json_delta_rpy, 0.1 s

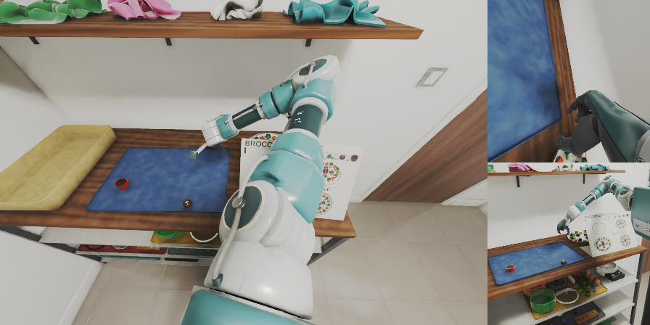R 309 -590 123, -25 -34 -91, 80 -60 0, 31, tips 15 15 124, 15 78 125, 7 43 74, -10 40 65, -21 39 59. Base. Head -76 48. Camera 70 -83 639, 16 -65 -75, -97 -24 0

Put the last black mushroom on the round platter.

{"arm": {"position": {"x": 10.3, "y": 30.7, "z": -0.5}, "rotation": {"roll": 0.0, "pitch": 0.0, "yaw": 6.3}, "grip": 0.33}}
